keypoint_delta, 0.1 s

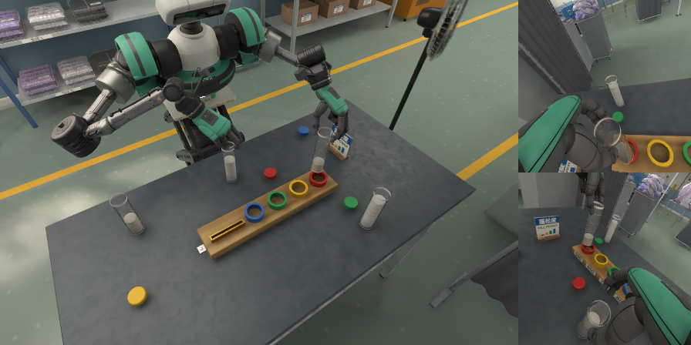R -102 600 660, 15 96 24, 85 0 -53, 61, tips 15 9 124, 24 85 125, 6 85 125, -10 40 66, -21 39 59. L 195 555 633, -14 96 -24, -85 1 53, 36, tips 15 -20 124, 24 -72 126, 6 -70 125, -11 -42 56, -22 -42 51. Base. Camera 786, 0 75 66, 100 0 0

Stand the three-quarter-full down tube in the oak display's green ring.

R500500500496500503504500498t500500500i500500500m500500500r500500500l499500501 L505512488519501484498500508t502484496i499509498m500507498r500500500l500500500 B500500500
